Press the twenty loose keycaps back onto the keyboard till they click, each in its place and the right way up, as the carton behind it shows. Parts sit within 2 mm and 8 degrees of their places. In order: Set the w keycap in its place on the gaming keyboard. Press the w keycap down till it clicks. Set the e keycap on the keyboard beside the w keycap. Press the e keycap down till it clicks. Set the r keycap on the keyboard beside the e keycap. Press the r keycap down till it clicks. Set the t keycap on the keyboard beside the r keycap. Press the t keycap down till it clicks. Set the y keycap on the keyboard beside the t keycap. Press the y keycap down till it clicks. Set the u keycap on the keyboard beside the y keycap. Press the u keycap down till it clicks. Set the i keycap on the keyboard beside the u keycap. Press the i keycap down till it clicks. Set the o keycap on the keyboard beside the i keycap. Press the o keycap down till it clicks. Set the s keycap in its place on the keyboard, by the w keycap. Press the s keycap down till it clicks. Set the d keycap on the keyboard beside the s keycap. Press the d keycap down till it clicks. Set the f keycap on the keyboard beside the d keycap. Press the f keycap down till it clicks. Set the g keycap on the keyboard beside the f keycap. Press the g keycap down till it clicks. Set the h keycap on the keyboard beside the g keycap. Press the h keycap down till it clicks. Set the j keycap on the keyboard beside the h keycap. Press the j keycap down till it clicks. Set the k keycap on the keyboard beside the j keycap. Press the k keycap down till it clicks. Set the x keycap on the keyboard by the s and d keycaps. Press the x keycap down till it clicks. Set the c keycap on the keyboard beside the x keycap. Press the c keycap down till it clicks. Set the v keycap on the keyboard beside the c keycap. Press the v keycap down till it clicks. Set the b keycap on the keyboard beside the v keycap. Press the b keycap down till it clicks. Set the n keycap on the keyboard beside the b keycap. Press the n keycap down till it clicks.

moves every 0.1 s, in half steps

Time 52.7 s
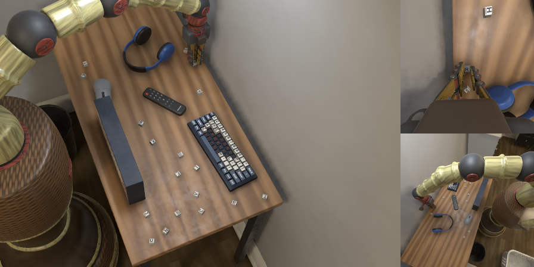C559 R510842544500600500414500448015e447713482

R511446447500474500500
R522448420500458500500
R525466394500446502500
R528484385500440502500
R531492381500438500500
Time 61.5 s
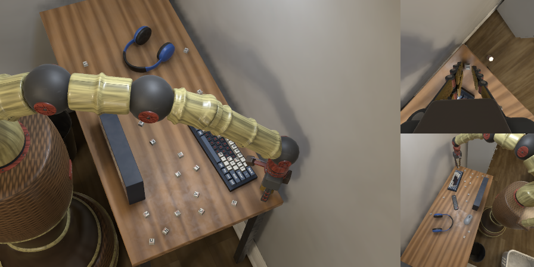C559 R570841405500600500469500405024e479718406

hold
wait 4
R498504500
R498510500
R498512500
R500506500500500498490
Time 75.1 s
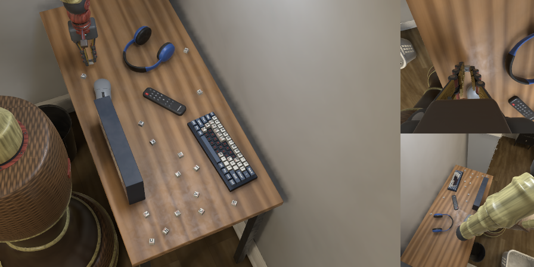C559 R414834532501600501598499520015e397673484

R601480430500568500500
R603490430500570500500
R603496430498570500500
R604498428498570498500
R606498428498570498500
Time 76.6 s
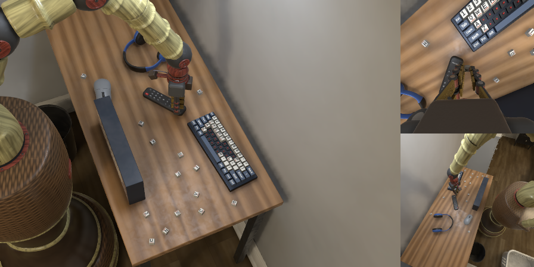C559 R498832477500600500485500401015e445677448

R606496428500570498500
R606498428500570498500
R605496430500570498500
R601498432498568498500
R592498437498562498500
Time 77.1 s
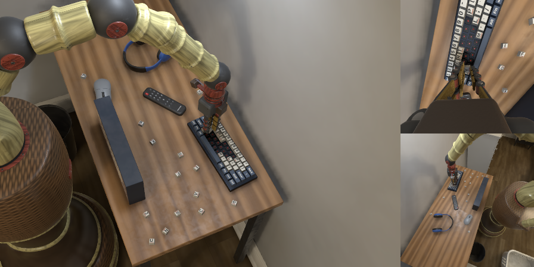C559 R526832459500600500429500429015e458685436

R571500450500548498500
R548502468500532498500
R524508483500516498500
R507512495498506498500
hold
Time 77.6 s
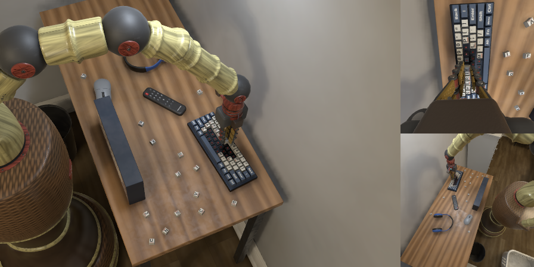C559 R538834451500600500413500451015e464692432

R498500500
hold
hold
R496502498
R496508498
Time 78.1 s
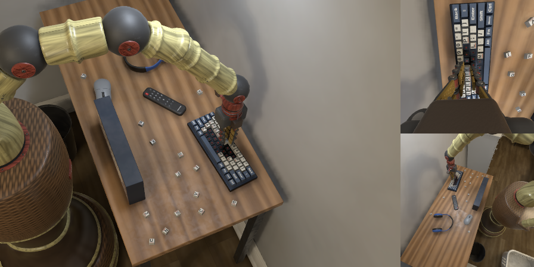C559 R537835452501600500413500450015e464692432

R496510498
R498508500
R498504500
R498502498502498500505
hold
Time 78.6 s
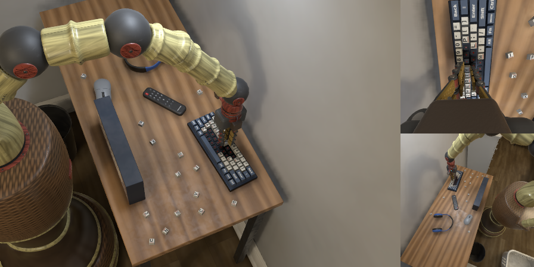C559 R537838452500600500414500450015e465694432

R498498498500500500500
hold
hold
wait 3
R498494498
R498490498500500500480
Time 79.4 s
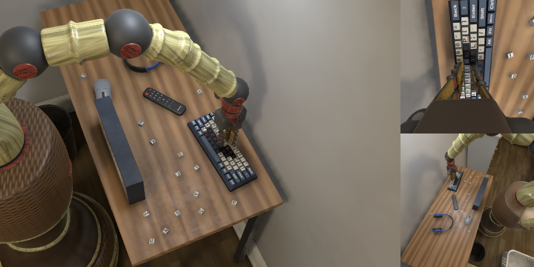C559 R537838452500600500413500450020e465694432

hold
hold
hold
hold
hold
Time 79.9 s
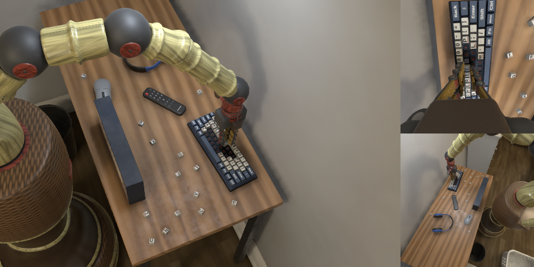C559 R537837452500600500413500450010e465693432

hold
hold
R498498498
R498504498
R496510498
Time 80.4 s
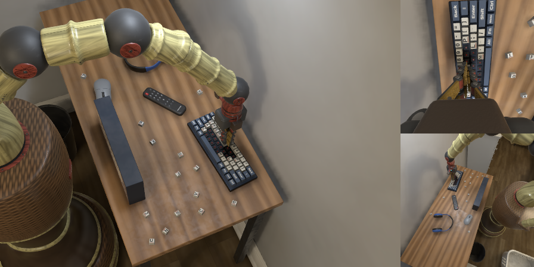C559 R537837452500600500413500450000e465694432

R494516497
R492518497
R488526497
R486534496
hold
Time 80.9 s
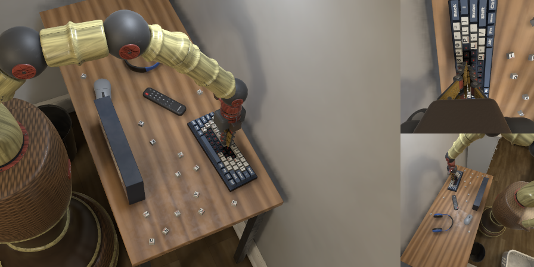C559 R537838452502600501413502450000e465695432

hold
R490518497
R494506497
R496496498
R498488498
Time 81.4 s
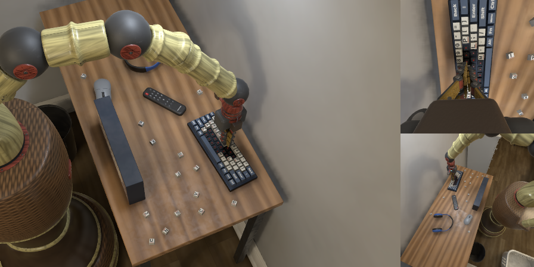C559 R537838452500600500413500450000e465695432

R496482498
R493478491500498498524
R479482473500492500500
R466488451500484500500
R451494425502474500500
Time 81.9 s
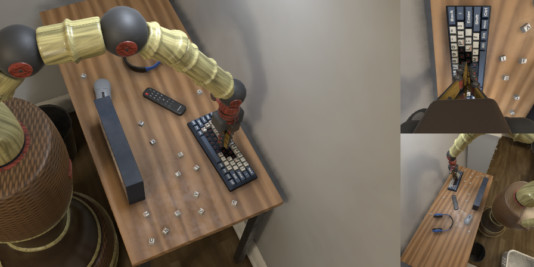C559 R534835447501600500417500445001e463690429

R439496406502468500500
R430498395500466500500
R428496394500464500500
R428496394498464502500
R428498394498464502500
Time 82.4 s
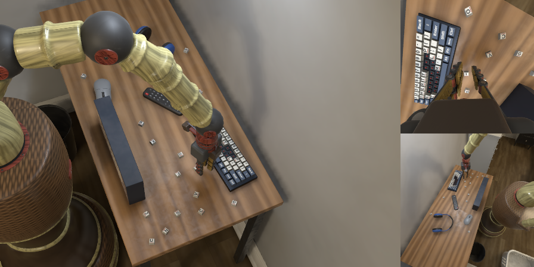C559 R517835420501600501438501422024e457679414

R428498394500462502500
R428496394500462500500
R428496394498464500500
R426498394498464502500
R428498394498464502500
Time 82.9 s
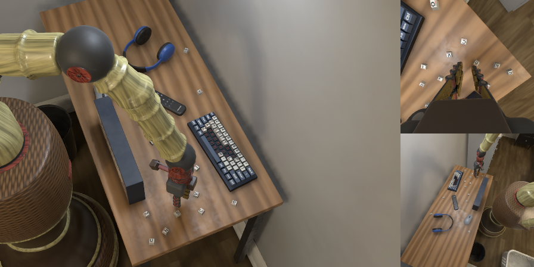C559 R498835392501600501467501406024e449673397

R428498396498464502500
R432498399498464500500
R435500405498466500500
R449512427498474500500
R465524453498484502500
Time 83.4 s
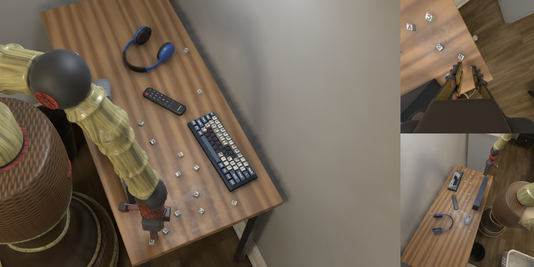C559 R481836367501600501496501400024e442671381

R485526478498492502500
R495518493
R498506500
hold
hold
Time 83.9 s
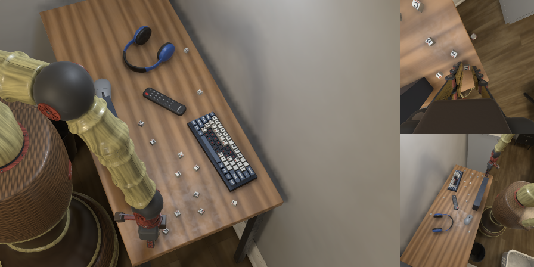C559 R479841364500600501500501400024e443674378

hold
hold
hold
R500498502
R500498504
hold
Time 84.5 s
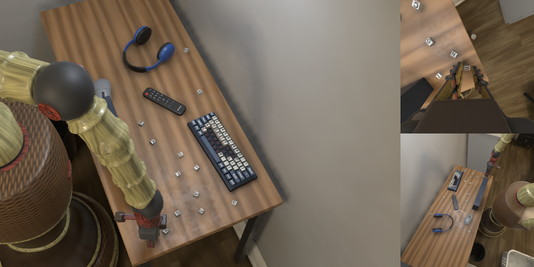C559 R480841364500600500500500400024e443675378

hold
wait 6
R498504502
R496512501
R496514501
R498508502500498500490
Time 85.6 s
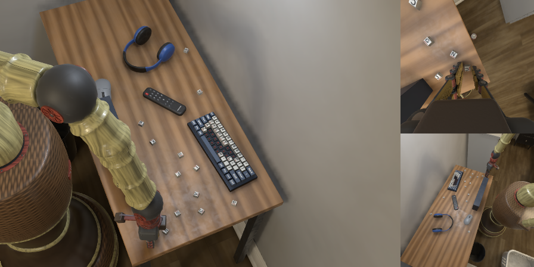C559 R479843365500600501500501400024e444677378

hold
R498498502
hold
hold
hold
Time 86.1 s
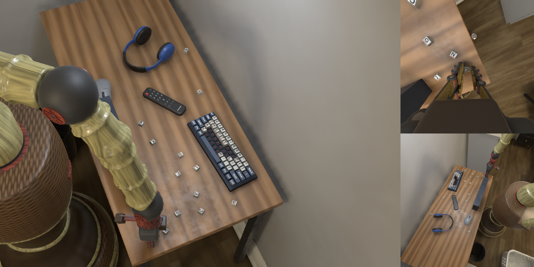C559 R479844365500600501501501400015e445677378

hold
R498488502
R500476502
R507456511500504498500
R515444524500510500500
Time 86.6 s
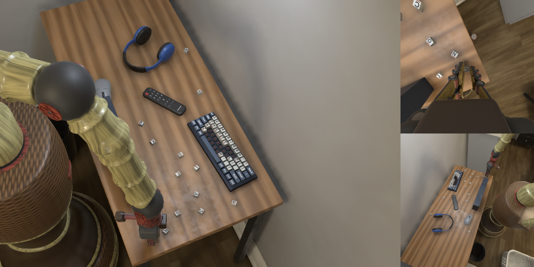C559 R480840365501600501500501400015e443674379

R534454551500518500500
R553472577500526500500
R569488597500534500500
R576494604500538500500
R576498606500538500500
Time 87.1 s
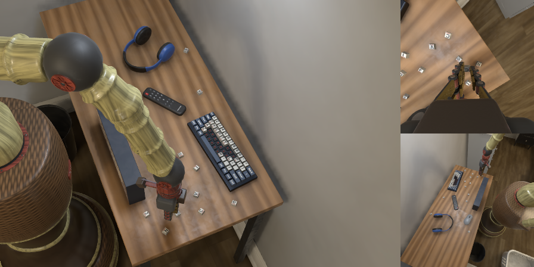C559 R494833385500600500475500403015e447671394

R576496606500538500500
R574498606502540498500
R576498606502540498500
R576498606502538498500
R580496607502538498500
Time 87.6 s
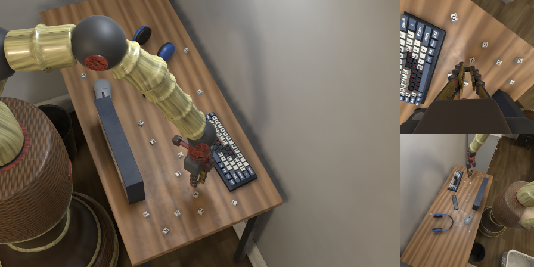C559 R515833413500600499443499418015e455678411

R578498606502540498500
R576498604502538498500
R572496602502536498500
R569496595502536498500
R553498573502528498500
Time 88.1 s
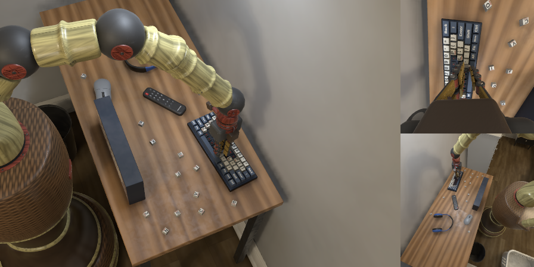C559 R535833441500600499418500442015e463688426

R536500549502520498500
R517502522
R505502507
R500502498
R500498498
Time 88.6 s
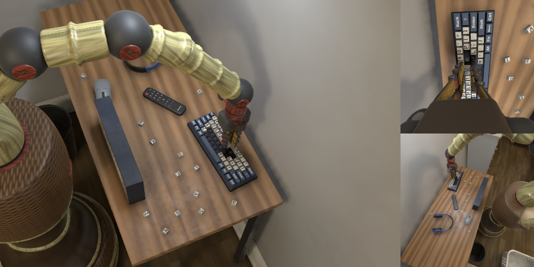C559 R540835448500600500413500450015e465693430

hold
hold
hold
R498496498500502500500
R498498498
R499504496500500500500
